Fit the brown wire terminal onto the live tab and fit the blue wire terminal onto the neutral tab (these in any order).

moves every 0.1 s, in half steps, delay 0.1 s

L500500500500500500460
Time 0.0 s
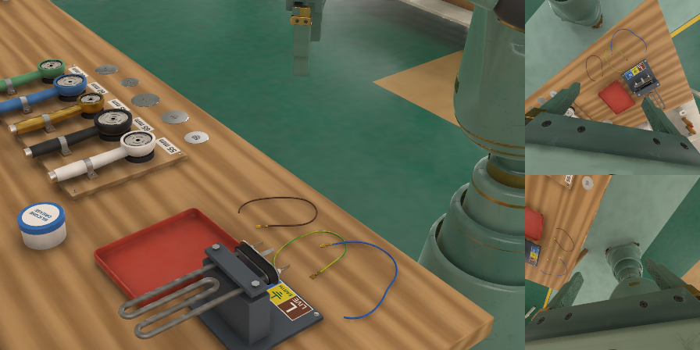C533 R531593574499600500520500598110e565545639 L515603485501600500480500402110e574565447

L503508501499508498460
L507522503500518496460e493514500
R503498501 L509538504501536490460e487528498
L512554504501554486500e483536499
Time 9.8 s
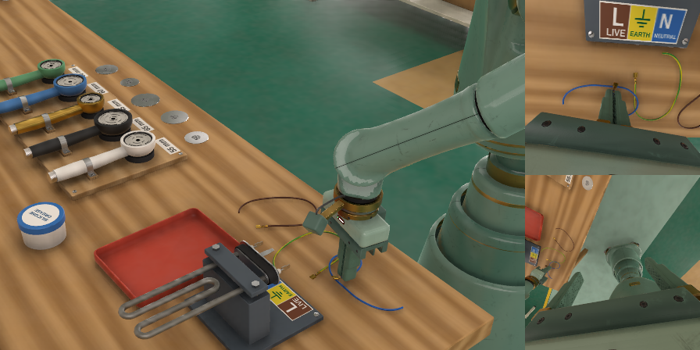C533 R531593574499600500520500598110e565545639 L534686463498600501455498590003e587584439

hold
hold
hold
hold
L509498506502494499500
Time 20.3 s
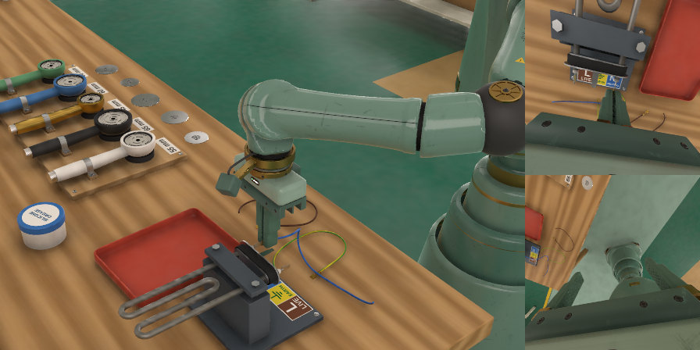C533 R532592575499600500520501598110e565545639 L503667461500600499441501581003e573606447

L496498493498500501500
L499498498500498500500
L500500500500498500500
L501500502
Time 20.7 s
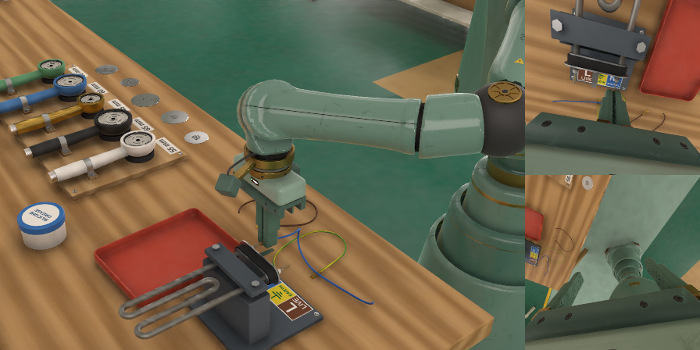C533 R531593574499600500520500598110e565545639 L503667461500600499441501581003e573606447

L503500501500500500500
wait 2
L501500502502500499510
L501500502502500499509
L502498499500500500500
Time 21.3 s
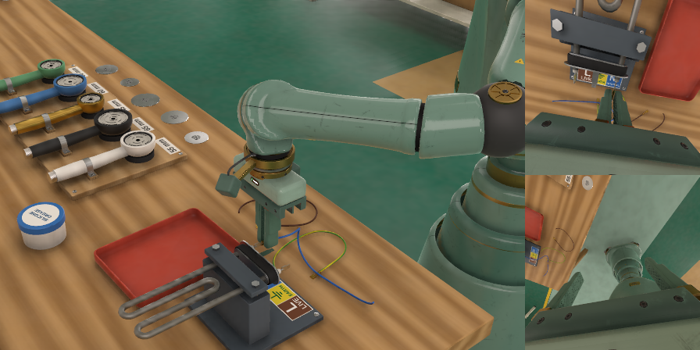C533 R531593575499600500520500598110e565545639 L503667461501600499441501581013e573606447

L502498499
L505498504
L513500511
L519500512
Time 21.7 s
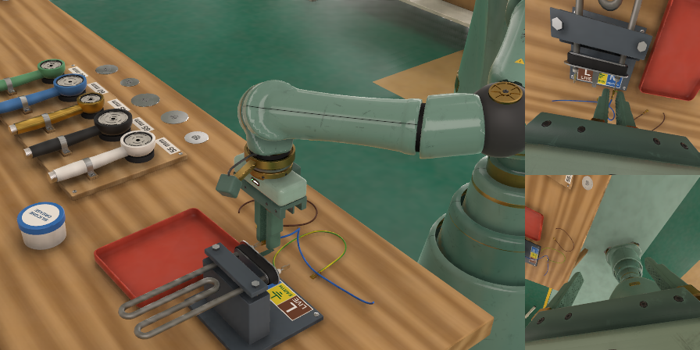C533 R531593574499600500520500598110e565545639 L503667461501600499441501581013e573606446

L519500512
L512500509
hold
hold
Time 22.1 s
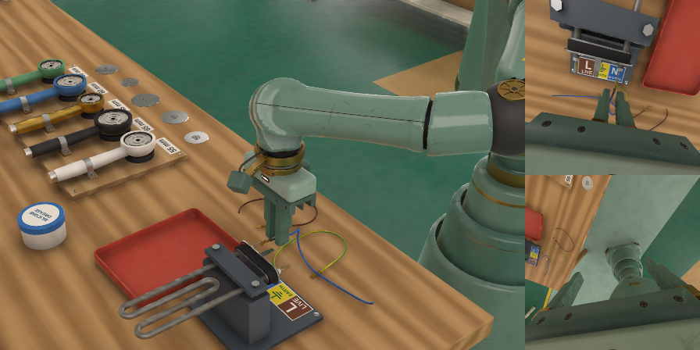C533 R531593574499600500520500598110e565545639 L506667463501600499441501581012e576604445

hold
L501498502500500500488
hold
hold
hold
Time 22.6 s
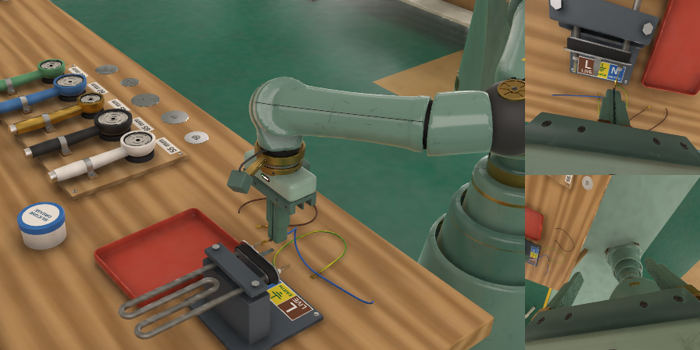C533 R531593574499600500520500598110e565545639 L506667464501600499441501581002e575604445

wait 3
L497498495499500503500
L492498491498500504500
L490498487496500505500
L485496483494500506500
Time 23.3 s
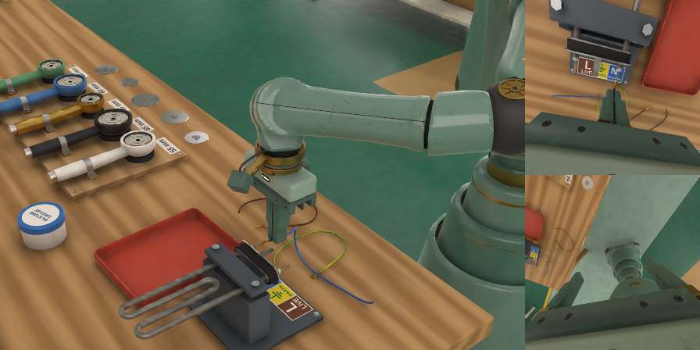C533 R532593575499600500520501598110e565545639 L506667463500600499441501581002e576604445

L481496481
L478498479
L477498477495500508500
L474498476
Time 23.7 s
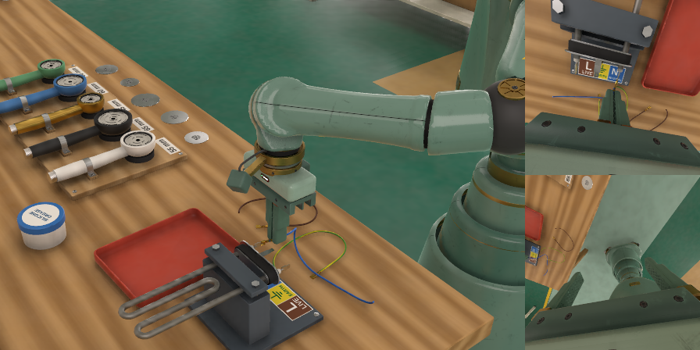C533 R532592575499600500520501598110e565545639 L506667463500600499441501581002e575605445

hold
hold
L484500486496500505500
L490500492498500504500
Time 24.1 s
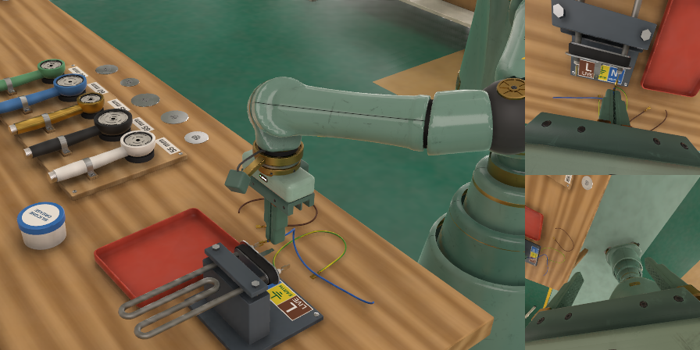C533 R532592575499600500520501598110e565545639 L505667462500600499441501581002e575605446

L495502496498498501500
L500502500500498500500
L501500502500500500500
L502500503500500500500
